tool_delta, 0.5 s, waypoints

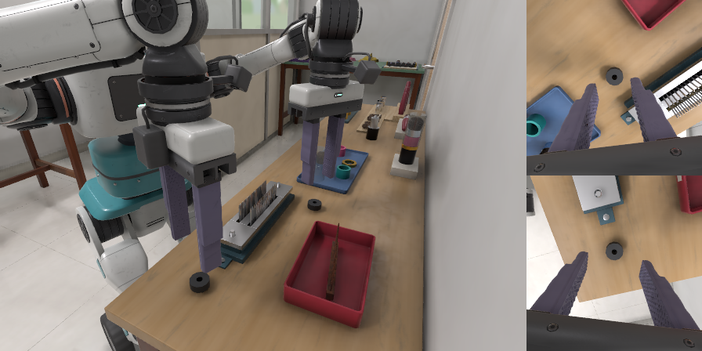R -83 247 292, 0 100 0, 65 0 -76, 66. L 109 247 495, 0 100 0, -84 0 -55, 42. Base. Camera 326, 1 45 89, 100 -2 0

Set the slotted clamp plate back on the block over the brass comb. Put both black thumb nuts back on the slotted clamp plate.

R502500564500500500477 L500501563500500500500
